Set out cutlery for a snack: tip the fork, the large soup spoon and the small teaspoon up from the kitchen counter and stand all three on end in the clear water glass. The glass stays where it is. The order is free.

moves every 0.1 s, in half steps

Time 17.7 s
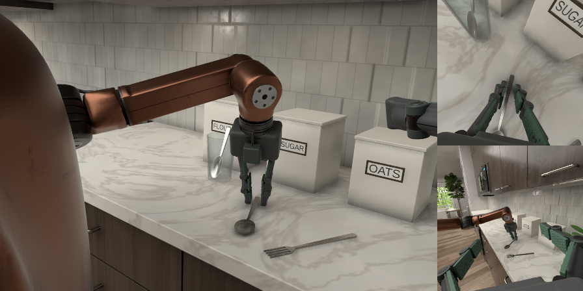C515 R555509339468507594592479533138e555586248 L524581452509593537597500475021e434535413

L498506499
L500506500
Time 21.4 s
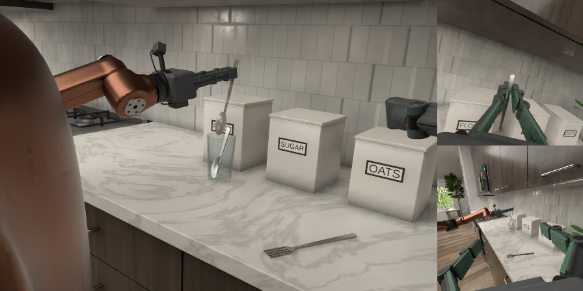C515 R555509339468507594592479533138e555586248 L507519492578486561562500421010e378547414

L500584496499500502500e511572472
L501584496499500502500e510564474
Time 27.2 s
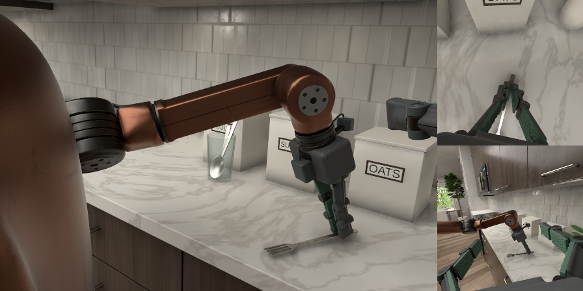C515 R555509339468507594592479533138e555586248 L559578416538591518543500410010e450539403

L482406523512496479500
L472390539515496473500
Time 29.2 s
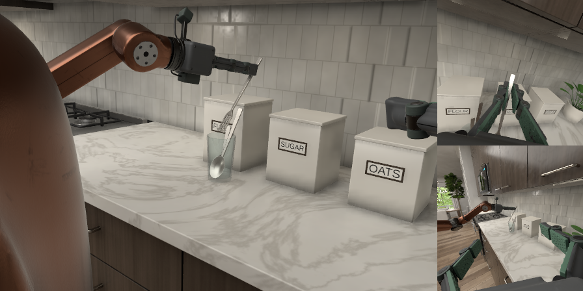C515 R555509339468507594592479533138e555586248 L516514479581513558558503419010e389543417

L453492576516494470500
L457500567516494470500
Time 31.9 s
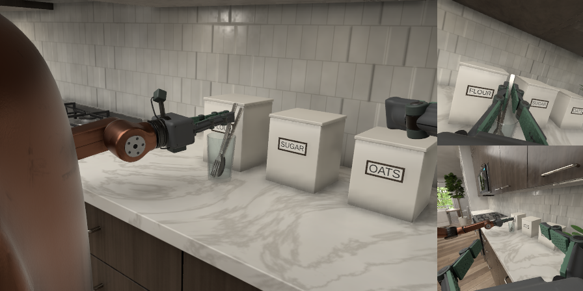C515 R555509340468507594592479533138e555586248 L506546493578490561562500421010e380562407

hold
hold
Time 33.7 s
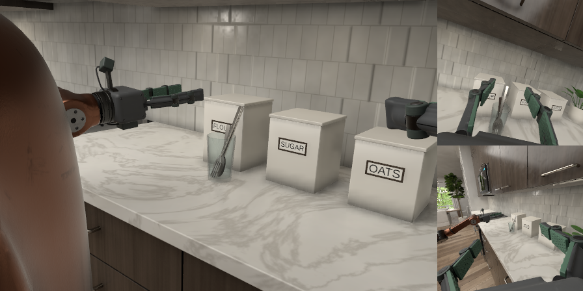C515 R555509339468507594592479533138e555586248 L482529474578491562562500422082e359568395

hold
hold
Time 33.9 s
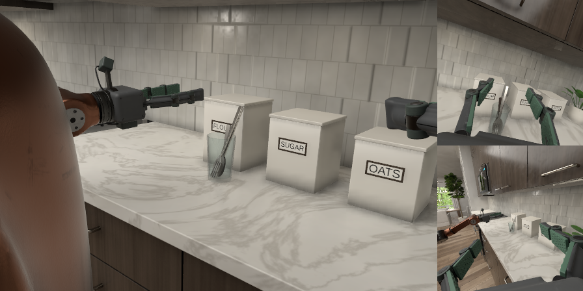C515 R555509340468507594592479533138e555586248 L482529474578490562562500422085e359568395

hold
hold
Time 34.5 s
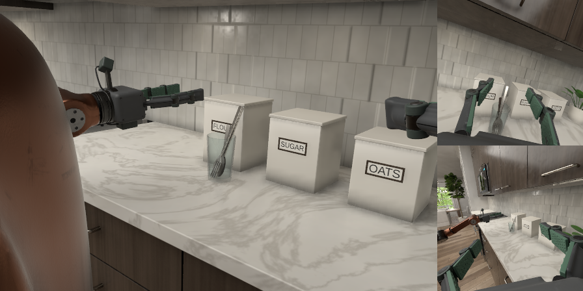C515 R555509340468507594592479533138e555586248 L482529474578490562562500421085e359568395

done
